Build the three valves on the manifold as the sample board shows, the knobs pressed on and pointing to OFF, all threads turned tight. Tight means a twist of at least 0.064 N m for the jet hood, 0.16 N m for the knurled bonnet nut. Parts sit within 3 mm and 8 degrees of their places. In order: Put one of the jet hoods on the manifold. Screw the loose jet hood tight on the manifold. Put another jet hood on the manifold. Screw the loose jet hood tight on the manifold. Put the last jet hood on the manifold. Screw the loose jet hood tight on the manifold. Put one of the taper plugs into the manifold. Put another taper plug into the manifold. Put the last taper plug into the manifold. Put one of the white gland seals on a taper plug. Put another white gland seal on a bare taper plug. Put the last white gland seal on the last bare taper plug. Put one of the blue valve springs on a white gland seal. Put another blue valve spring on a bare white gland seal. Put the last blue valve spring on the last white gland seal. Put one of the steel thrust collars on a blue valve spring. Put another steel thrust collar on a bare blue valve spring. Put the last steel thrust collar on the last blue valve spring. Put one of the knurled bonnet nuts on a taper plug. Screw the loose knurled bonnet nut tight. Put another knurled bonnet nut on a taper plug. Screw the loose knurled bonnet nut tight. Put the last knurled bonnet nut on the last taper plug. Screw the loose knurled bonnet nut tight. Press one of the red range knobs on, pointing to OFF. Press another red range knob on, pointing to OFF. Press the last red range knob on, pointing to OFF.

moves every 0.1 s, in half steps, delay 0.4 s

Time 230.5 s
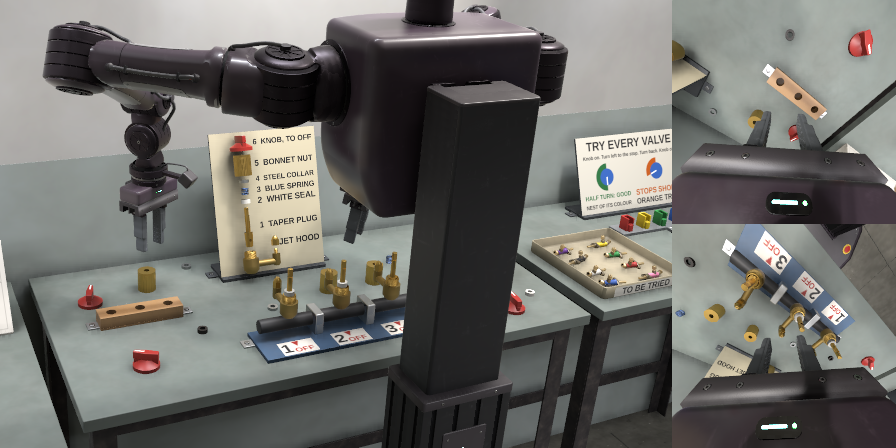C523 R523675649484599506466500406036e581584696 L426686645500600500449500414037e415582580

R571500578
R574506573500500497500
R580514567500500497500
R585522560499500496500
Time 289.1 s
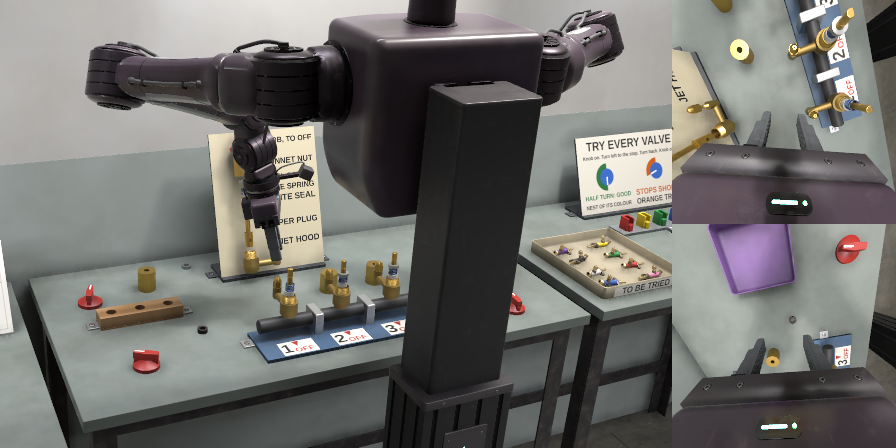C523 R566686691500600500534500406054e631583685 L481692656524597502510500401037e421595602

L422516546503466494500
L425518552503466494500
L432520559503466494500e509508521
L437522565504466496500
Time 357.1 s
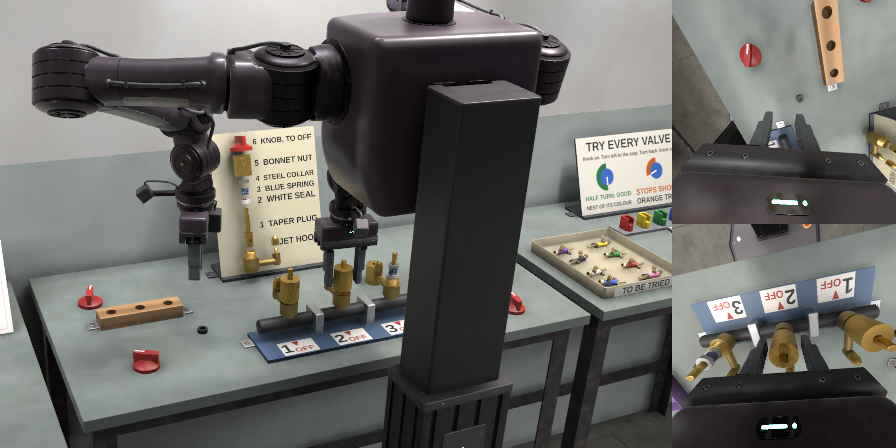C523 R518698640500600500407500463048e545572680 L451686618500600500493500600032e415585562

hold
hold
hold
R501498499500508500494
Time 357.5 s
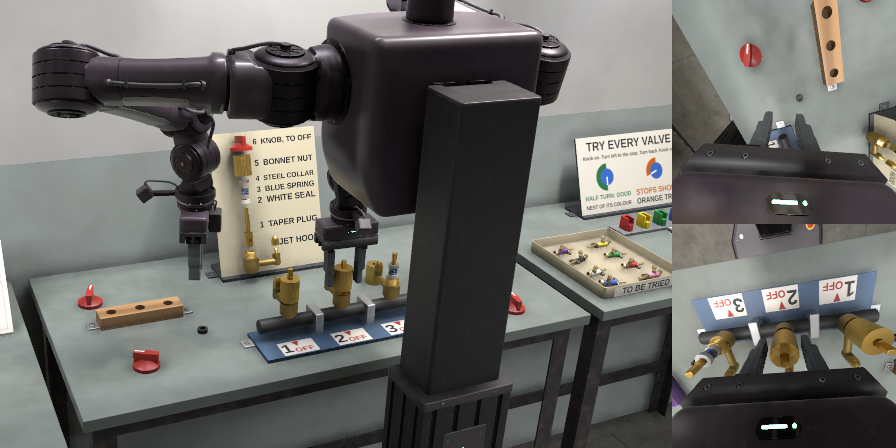C523 R518698640500600500408500461047e545572680 L451686618500600500493500600032e415585562

R501498499500546500500
R501498499499588501500
R501498499499606501500
R501498499500608500500
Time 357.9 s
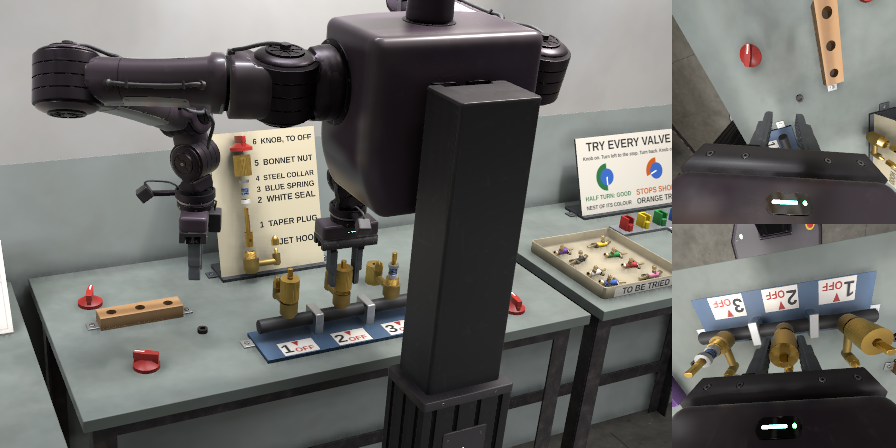C523 R518698640500600500408500462036e545572680 L451686618500600500493500600032e415585562

R503498500501608501500
R503498500501608501500
R503498500500608500500
R503498500500608500500
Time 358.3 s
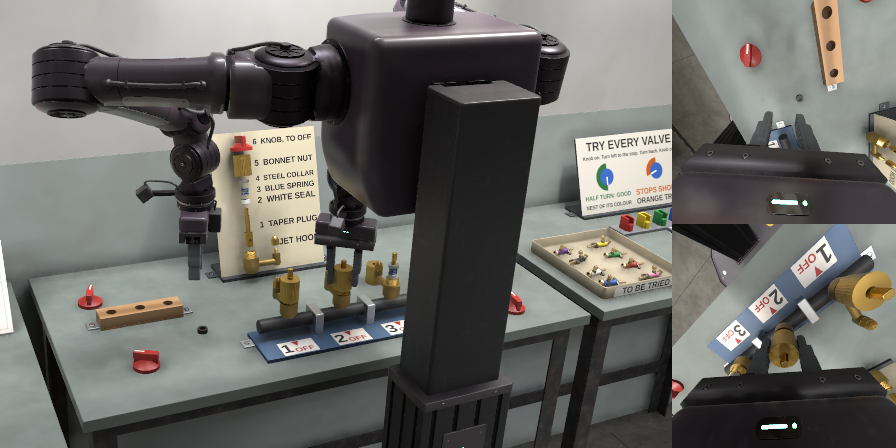C523 R518698640500600500403500525036e549577684 L451686618500600500493500600032e415585562

R504498499501608501500
R503498497501608501500
R503498497500608500500e517528506
R503498497500608500500
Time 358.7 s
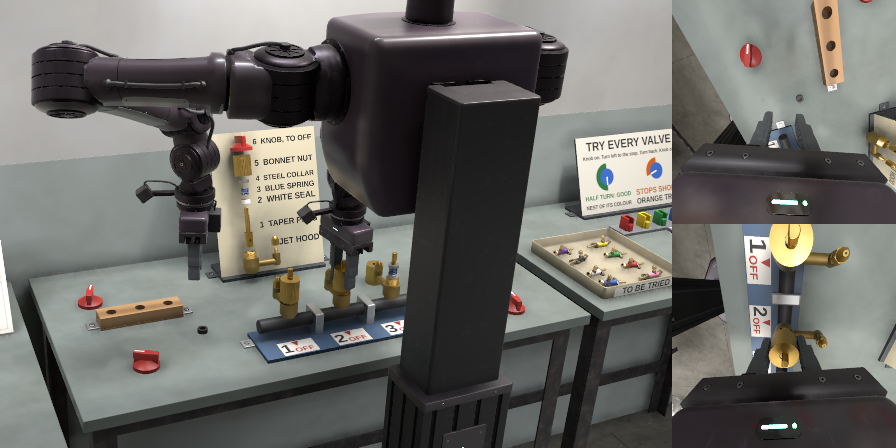C523 R518698640500600500453500588036e555585688 L451686618500600500493500600032e415585562

R503498497500608500500
R503498497500608500500
R503498497500608500500
R503498497500608500500e510522499
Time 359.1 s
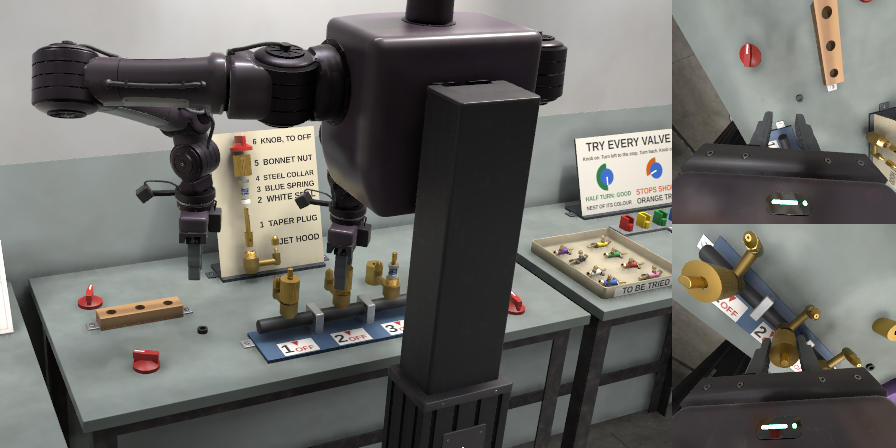C523 R518698640500600500532500595036e559593690 L451686618500600500493500600032e415585562

R503498497500608500500e500500500
R503496497500608500500
R503496497500608500500e497496500
R503496497500610500500e496498498
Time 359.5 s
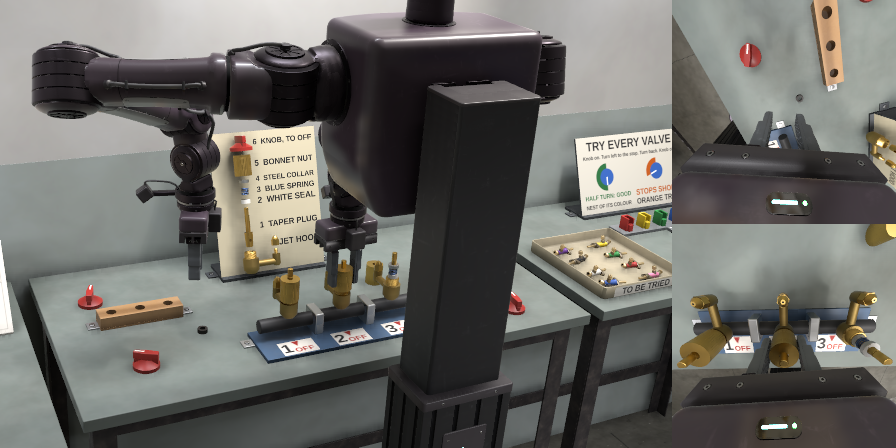C523 R518698640500600500591500540036e564600690 L451686618500600500493500600032e415585562

R503496497500610500500e494490500
R503496497500608500500
R501496499500608500500e500500500
R501496499500608500500e497496500
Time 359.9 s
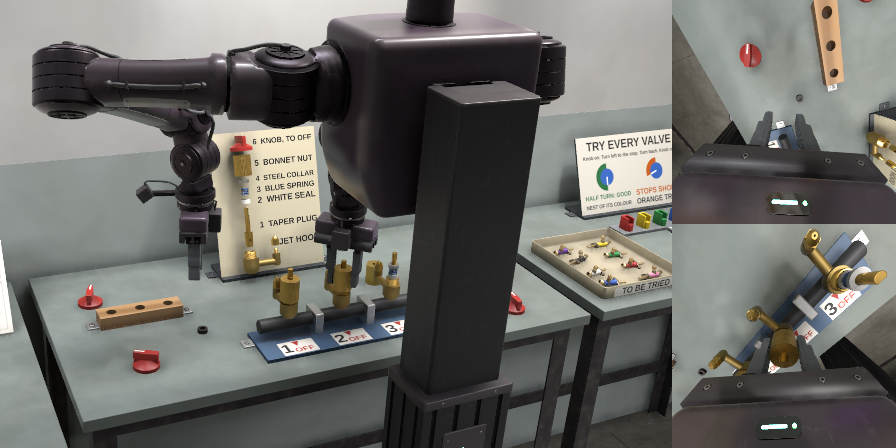C523 R518698640500600500592500461036e564601690 L451686618500600500493500600032e415585562

R501496499500608500500e500500500
R501496499500608500500e500498500
R501496499500610500500
R501496499500602500512e508514500
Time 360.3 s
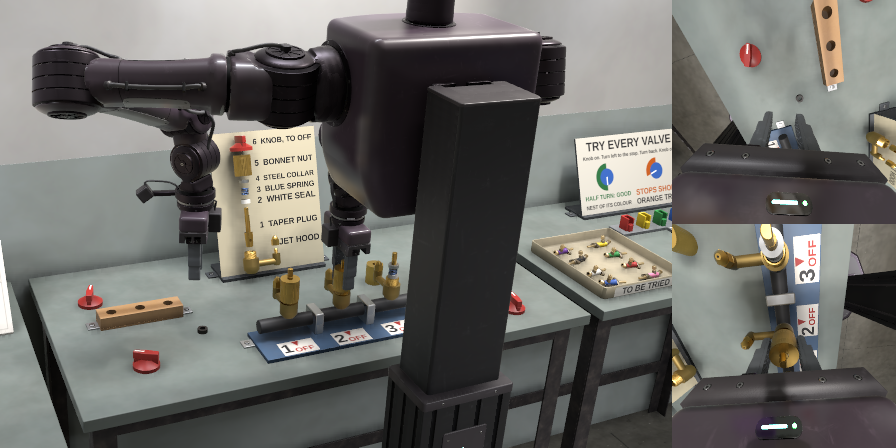C523 R518698640500600500533500406036e564601690 L451686618500600500493500600032e415586562

R501496499500562500500
R501496499500522500500
hold
hold
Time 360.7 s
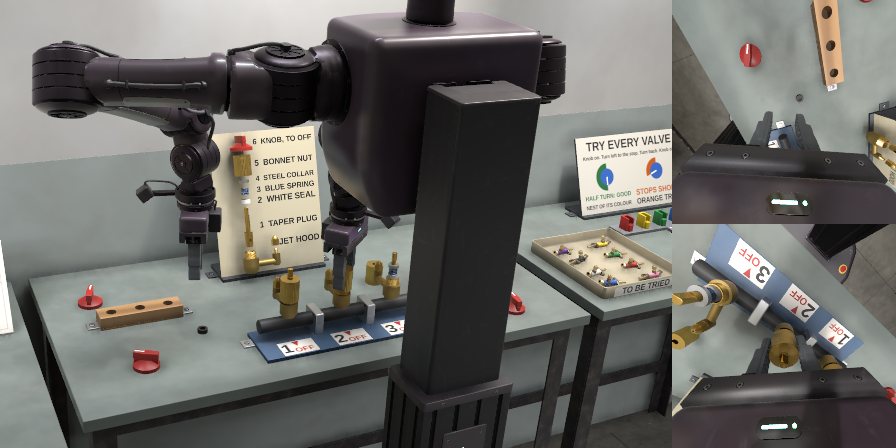C523 R518698640500600500454500411036e565602690 L451686618500600500493500600032e415585562

hold
hold
hold
hold
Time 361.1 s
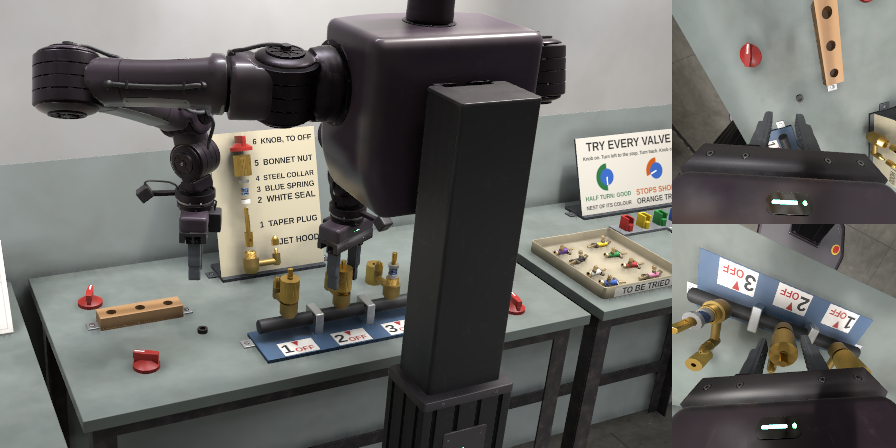C523 R518698640500600500438500421048e565603690 L451686618500600500493500600032e415585562

hold
R504498499
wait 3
R503500500500454500500
R503500500500408500500
R503498497500392500500e484470501
R503498497500392500500
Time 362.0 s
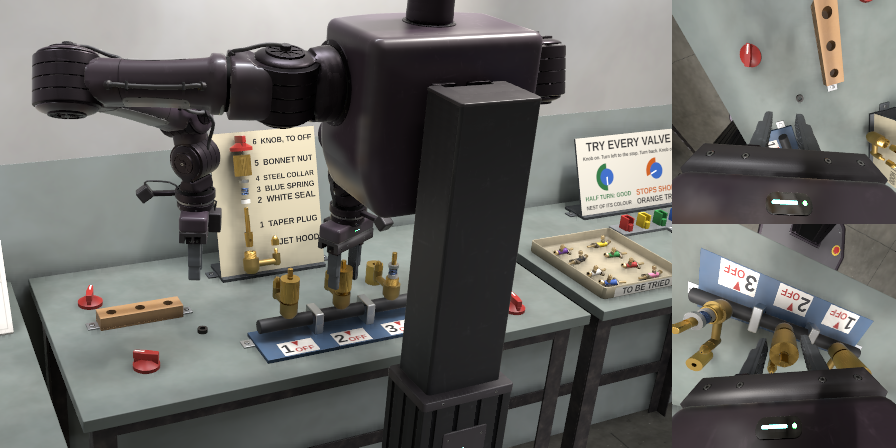C523 R518698640500600500439500421048e565603690 L451686618500600500493500600032e415585562

R501498499500392500500e483468500
R501500499500392500500
R503500500500392500500e480464497
R504498499500392500500
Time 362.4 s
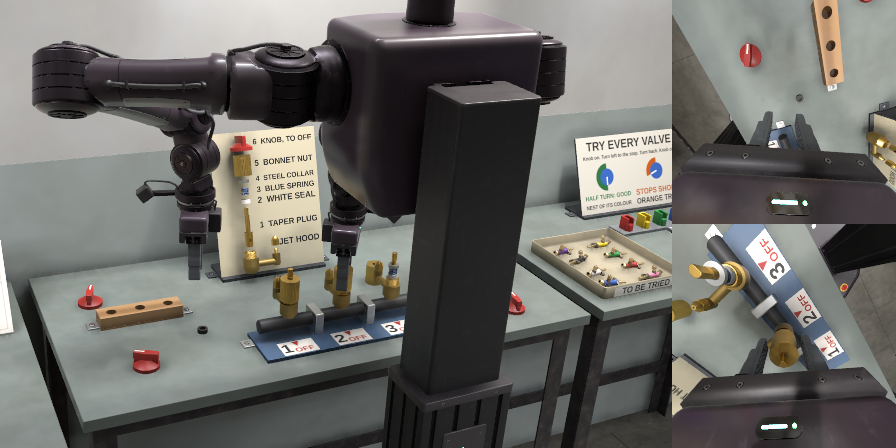C523 R518698640500600500499500400048e563600690 L451686618500600500493500600032e415585562

R503498500500392500500
R501498499500392500500e479464489
R501498499500392500500
R504500499500392500500
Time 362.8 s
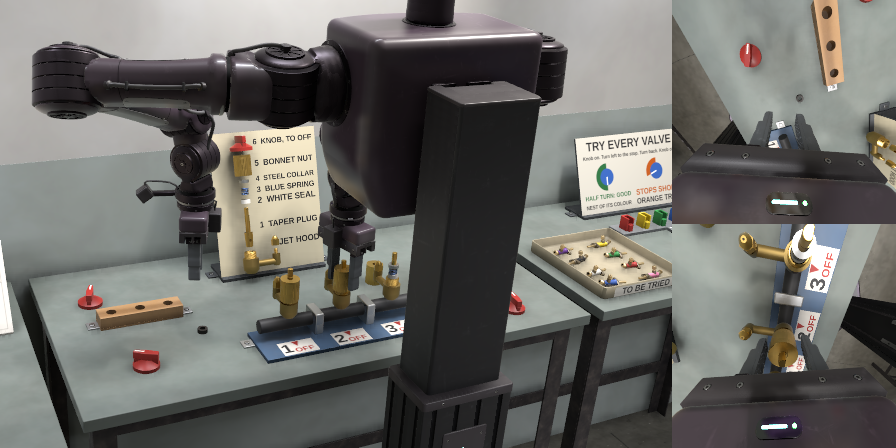C523 R518698640500600500573500431048e559593689 L451686618500600500493500600032e415585562

R503500500499392501500e478464485
R501498499499392501500
R501498499500392500500
R503498500500392500500e489482491
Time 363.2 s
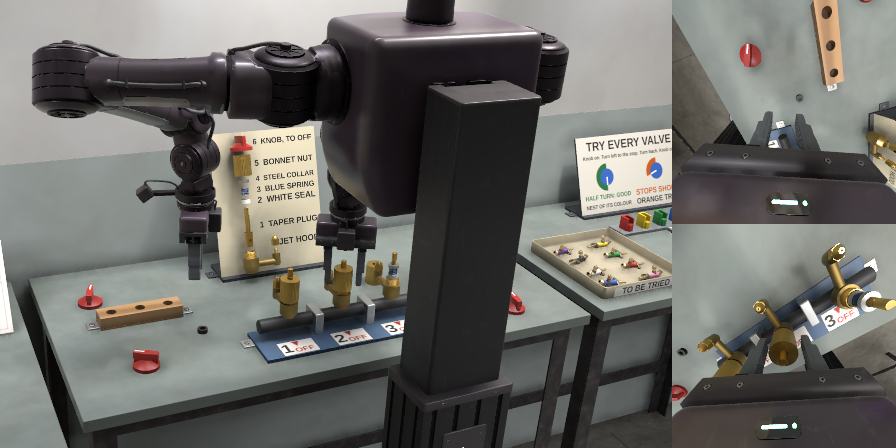C523 R518698640500600500600500506048e554585687 L451686618500600500493500600032e415585562

R503498500500392500500e497494497
R503500500500392500500e500500500
R503500500500392500500e501504501 L503498500
R501498499499392501500e500496500
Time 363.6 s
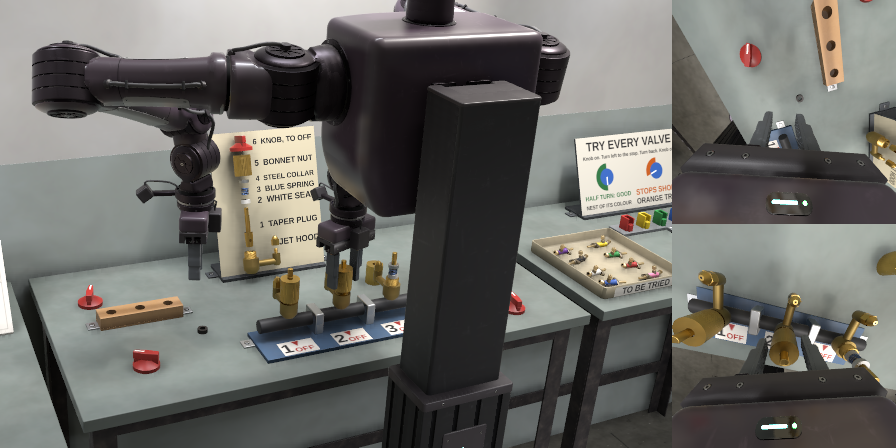C523 R518698640500600500563500578048e549577684 L451686618500600500493500600032e415585562

R503498497499392501500e504502502
R503500497500392500500e500502500 Le500500500
R501500499500392500500e500502500
R503498500501392501500e500500500
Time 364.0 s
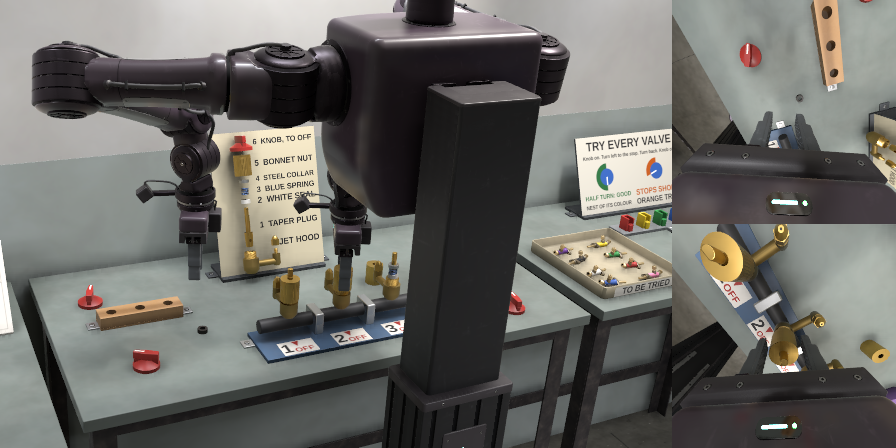C523 R518698640500600500476500597048e549576684 L451686618500600500493500600032e415585562

R503498500500392500500e500500500
R503498500500392500500e501500501
R501500499500392500500
R501500499500398500500
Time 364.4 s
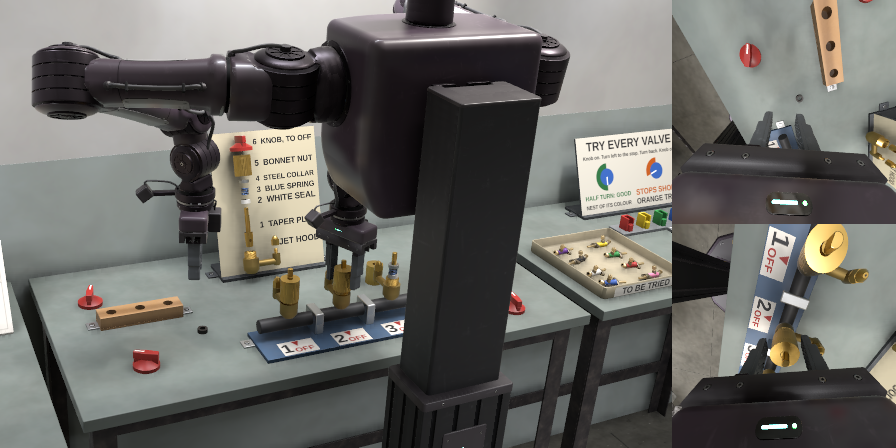C523 R518698640500600500418500557048e549576683 L451686618500600500493500600032e415586562

R501500499500438500500
R504498499500478500500e500500500
hold
R503500500500502500482
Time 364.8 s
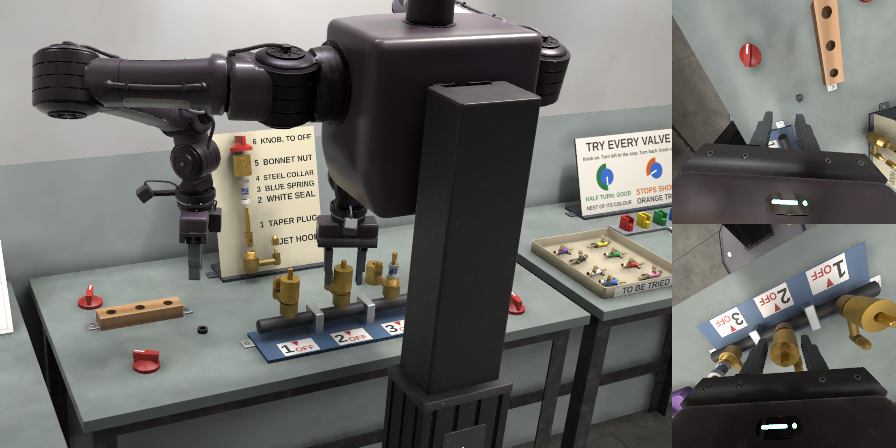C523 R518698640500600500402500479048e548575683 L451686618500600500493500600032e415585562

R503500500
hold
hold
hold
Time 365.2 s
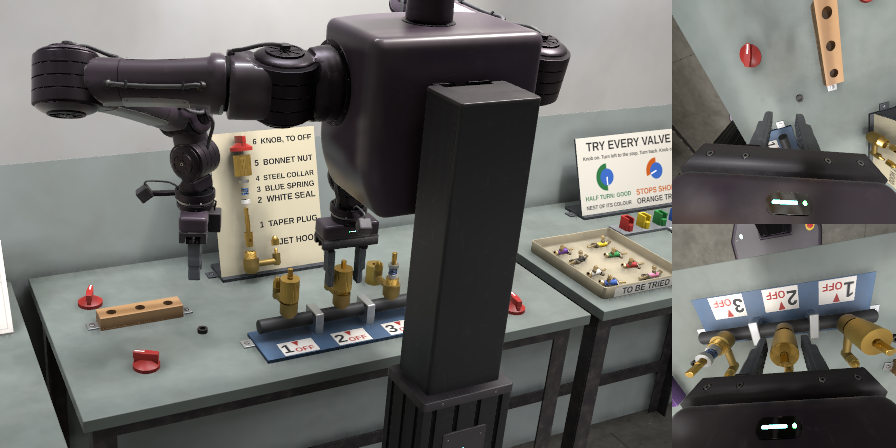C523 R518698640500600500408500461048e547573682 L451686618500600500493500600032e415585562

hold
R504500499500506500500
R504500499500544500494
R504500499500586500500
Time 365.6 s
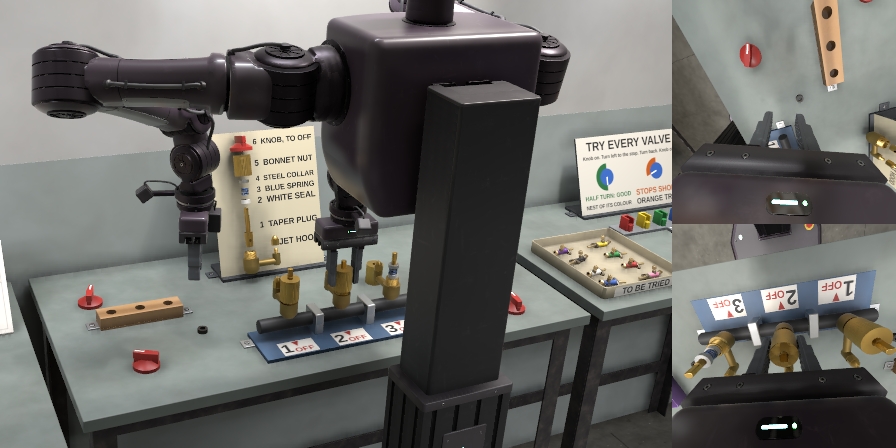C523 R518698640500600500408500462036e547573682 L451686618500600500493500600032e415585562

R504500499500606500500
R504498499500610500500
R504498499500608500500
R504498499500608500500
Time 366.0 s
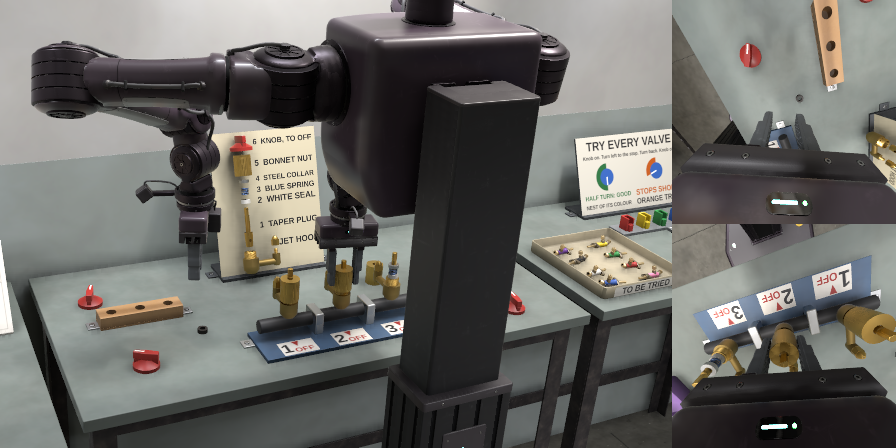C523 R518698640500600500401500484036e548575683 L451686618500600500493500600032e415585562

R504498499500608500500
R504498499500608500500
R504498499500608500500
R504498499500608500500e517528506
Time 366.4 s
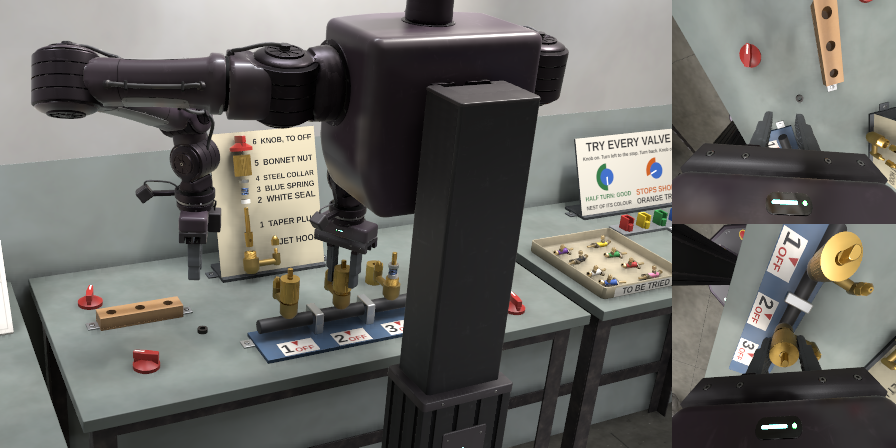C523 R518698640500600500421500562036e553583687 L451686618500600500493500600032e415585562

R504498499500608500500
R504498499500608500500
R504498499500610500500
R504498499500610500500
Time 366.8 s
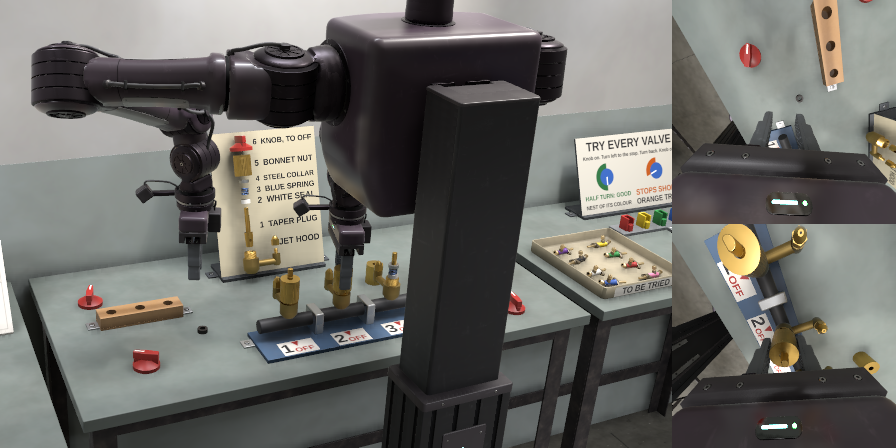C523 R518698640500600500492500600036e558591689 L451686618500600500493500600032e415585562

R504498499500608500500
R504498499500608500500e501504499
R504498499500608500500
R504498499500608500500e500498500
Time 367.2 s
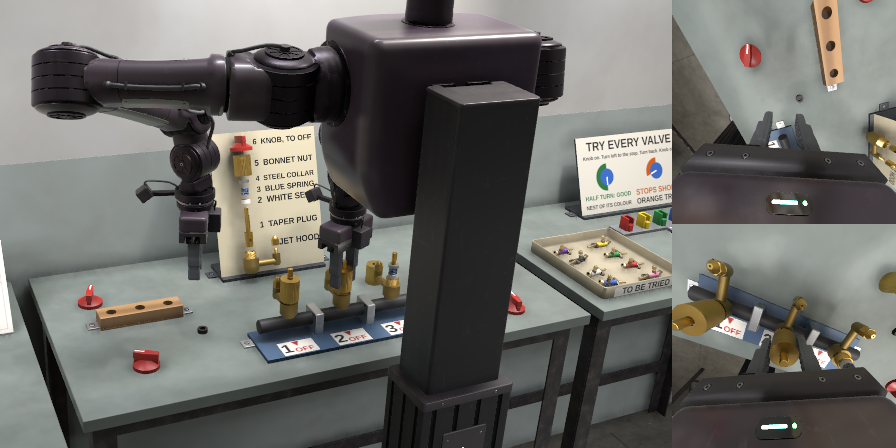C523 R518698640500600500568500573036e562598690 L451686618500600500493500600032e415586562

R504498499500608500500e496496498
R503498497500608500500e494492500
R503498497500608500500e496498498
R503498497500608500500e500502500
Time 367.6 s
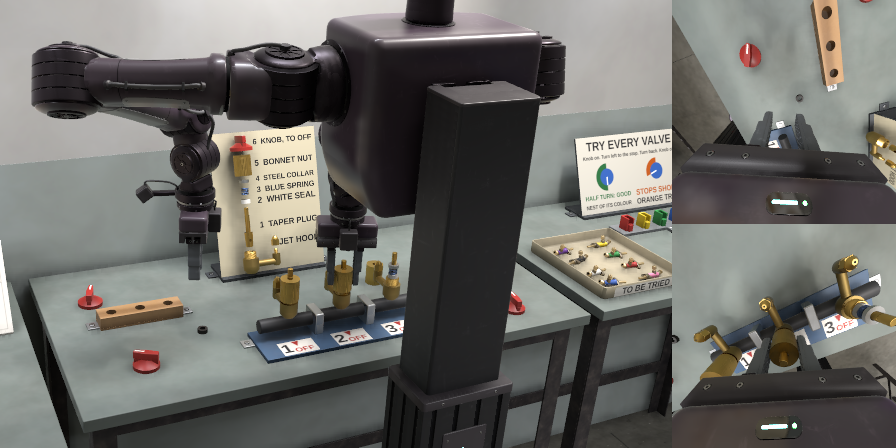C523 R518698640500600500599500490036e565601690 L451686618500600500493500600032e415585562

R503496497500608500500e497496500
R503496497500608500500
R503496497500608500500e500500500
R503496497500610500500e501500501
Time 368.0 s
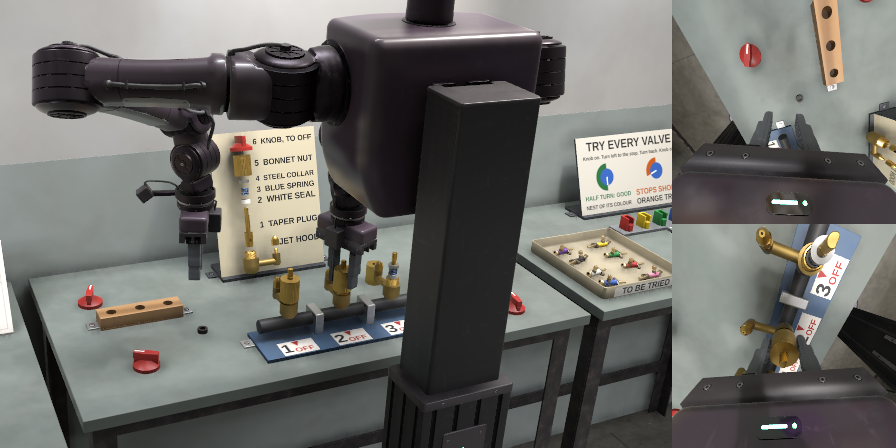C523 R518698640500600500568500427036e564601690 L451686618500600500493500600032e415585562

R503496497500610500500
R504496499500600500512e513522499
R504496499500562500500
R503496500500522500500
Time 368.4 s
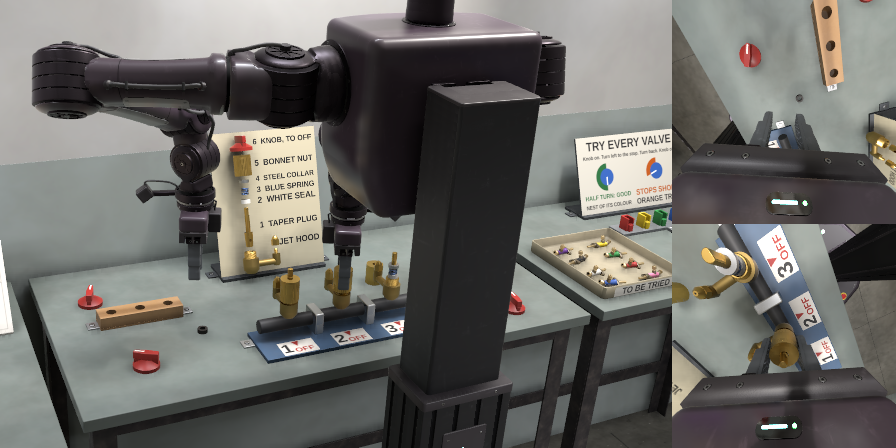C523 R518698640500600500493500400036e564602690 L451686618500600500493500600032e415585562

hold
hold
hold
R501500499
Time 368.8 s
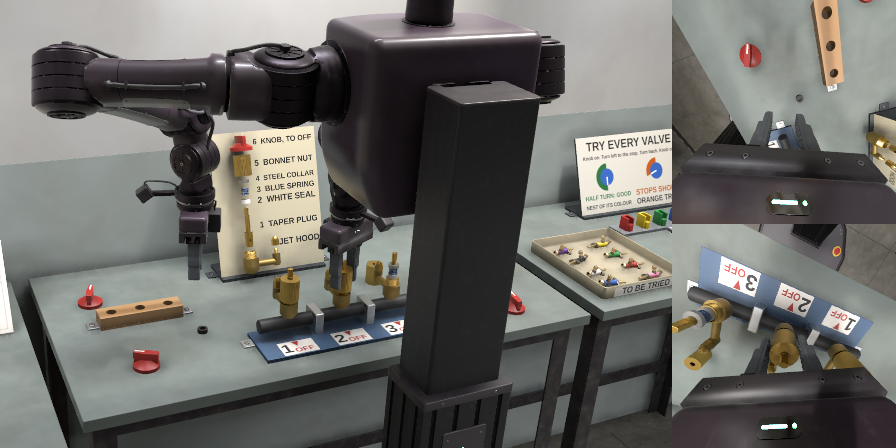C523 R518698640500600500438500421048e566605690 L451686618500600500493500600032e415585562

hold
hold
hold
hold
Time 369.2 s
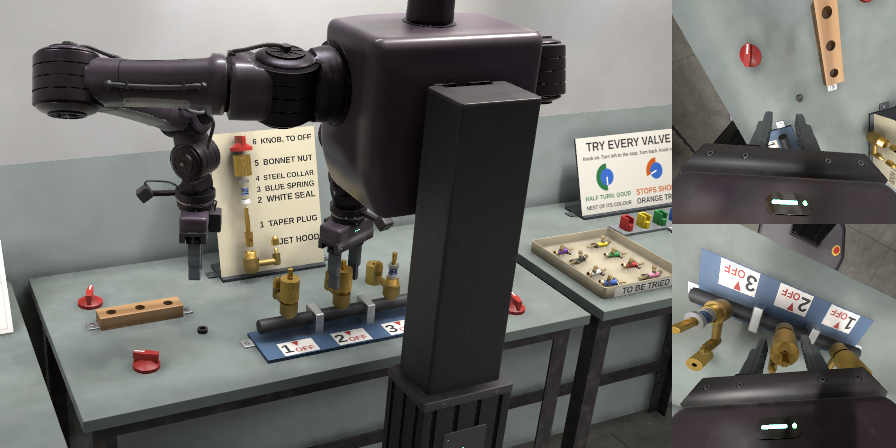C523 R518698640500600500439500421048e566605690 L451686618500600500493500600032e415585562

R501500499500454500500
R501500499500408500500e484474501
R501498499500394500500
R503498497500394500500
R504498499500392500500e483466500
R503498500500390500500
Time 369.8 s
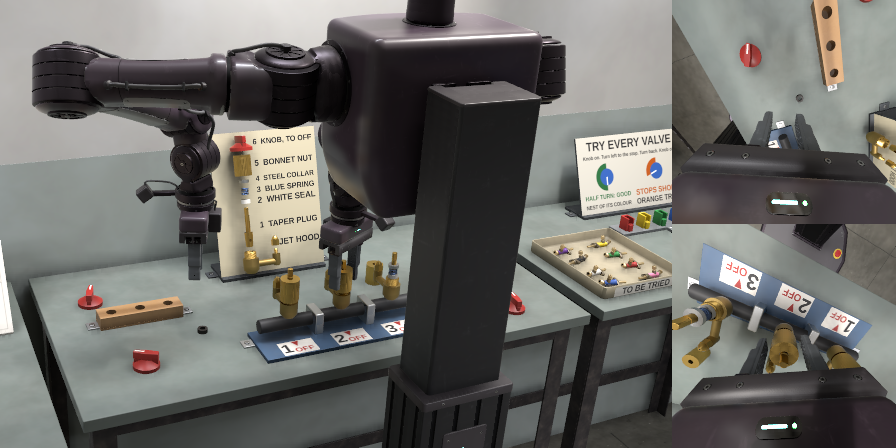C523 R518698640500600500450500413048e566604690 L451686618500600500493500600032e415585562

R501500499500392500500
R501500499500392500500e480464497
R503498500500392500500
R503498500500392500500
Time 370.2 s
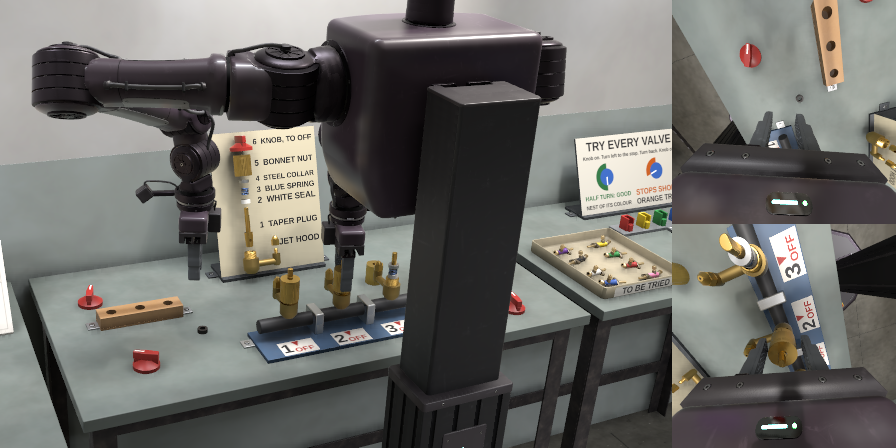C523 R518698640500600500529500404048e562597690 L451686618500600500493500600032e415585562

R503500497500392500500e478466491
R503500500500392500500
R503498500500392500500
R501498499499392501500e476460484
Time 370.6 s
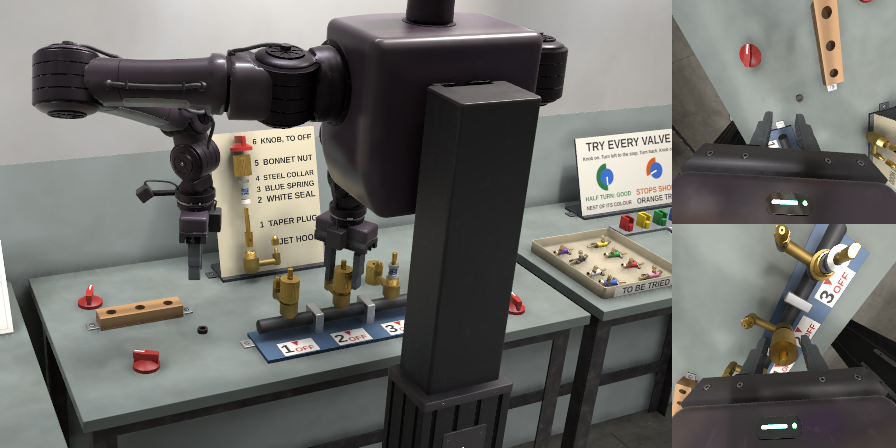C523 R518698640500600500590500456048e557590689 L451686618500600500493500600032e415585562

R504500499500392500500
R503500500500392500500
R503498497500392500500e496492496
R501498499500392500500e503504503
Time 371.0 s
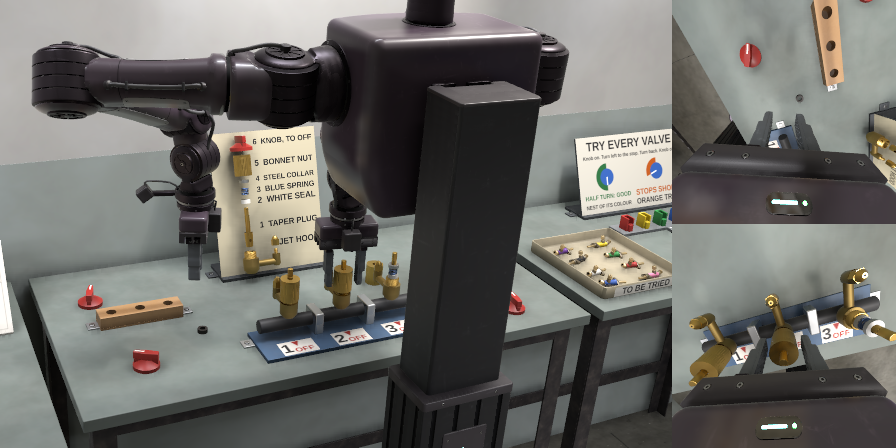C523 R518698640500600500593500536048e553583686 L451686618500600500493500600032e415585562

R503500500500392500500e501500501
R503500500499392501500e501498501
R503500497500392500500e500500500
R501498499500392500500e500500500
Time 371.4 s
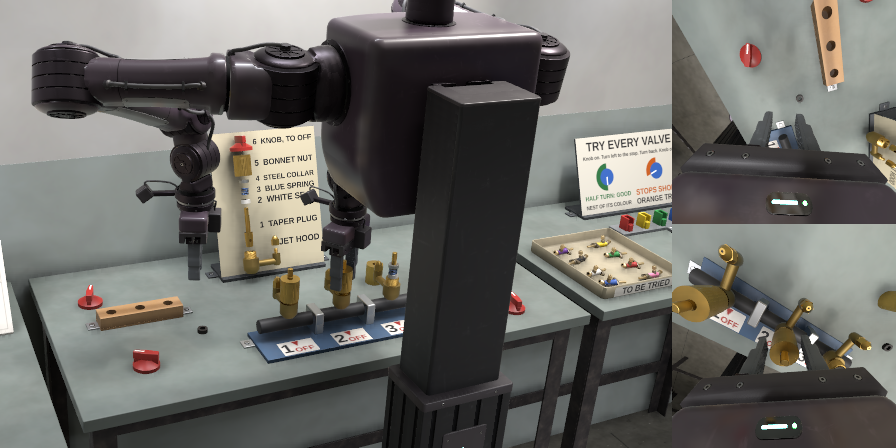C523 R518698640500600500536500593048e549576683 L451686618500600500493500600032e415586562

R501500499500392500500e500500500
R501498499500392500500e499496499
R503500500500392500500e500502500
R503500500500392500500e501500501
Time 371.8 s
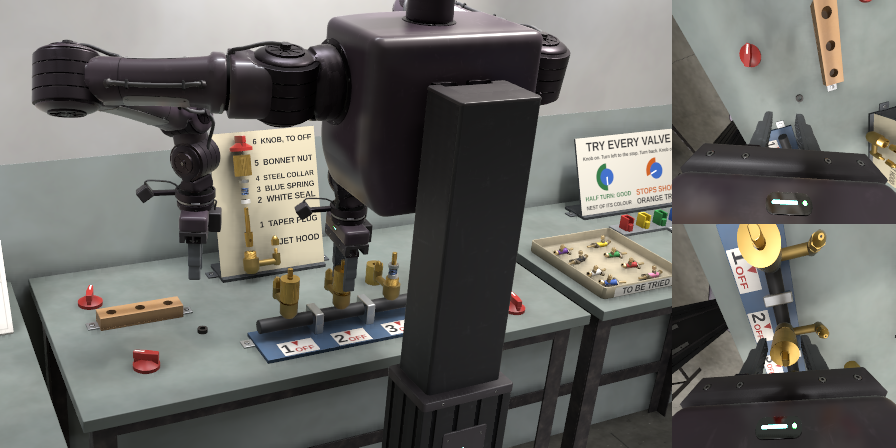C523 R518698640500600500448500585048e549576683 L451686618500600500493500600032e415585562

R503498500500392500500e500498500
R501498499500398500500
R501500499500436500500
hold
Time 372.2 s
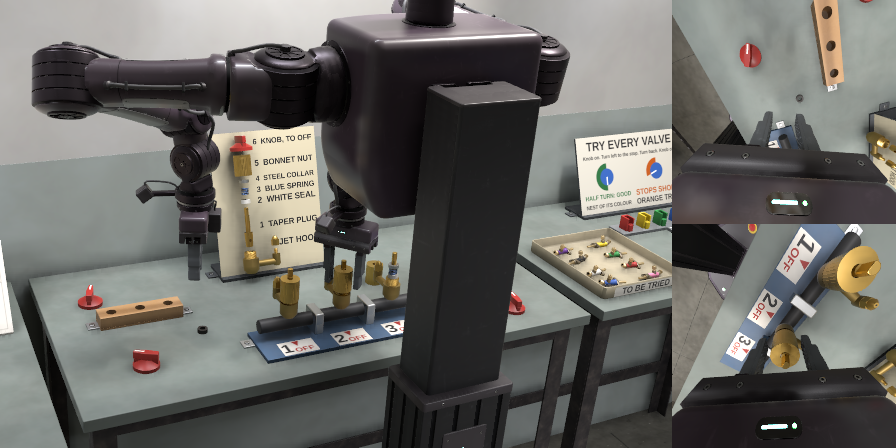C523 R518698640500600500404500530048e548576683 L451686618500600500493500600032e415585562

hold
R503498500500500500482
hold
hold
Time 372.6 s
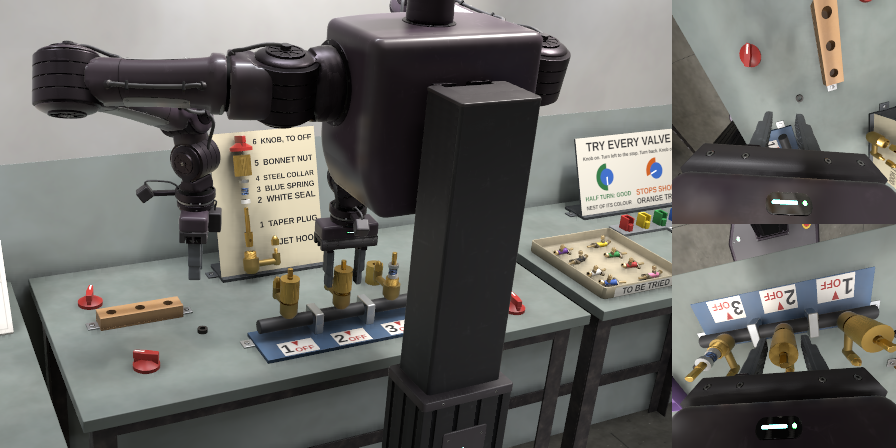C523 R518698640500600500408500461048e547574682 L451686618500600500493500600032e415585562

hold
hold
hold
R503500497500508500500
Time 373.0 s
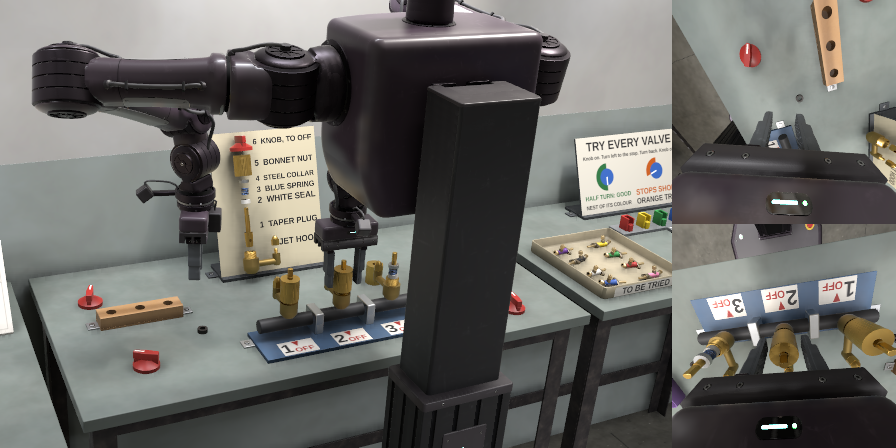C523 R518698640500600500408500461047e547574682 L451686618500600500493500600032e415585562

R503500497500546500494
R503498497500586500500
R503498497500606500500
R503498497500610500500
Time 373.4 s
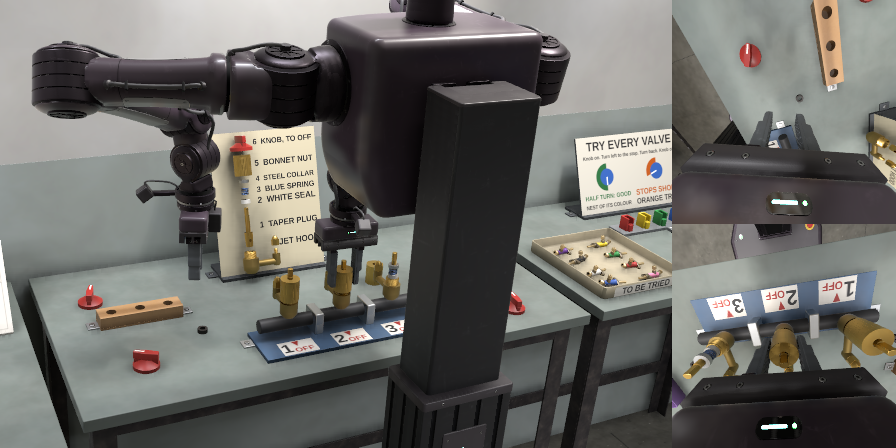C523 R518698640500600500408500462036e547574682 L451686618500600500493500600032e415585562

R503498497501608501500
R503498497501608501500
R503498497500608500500
R503498497500608500500
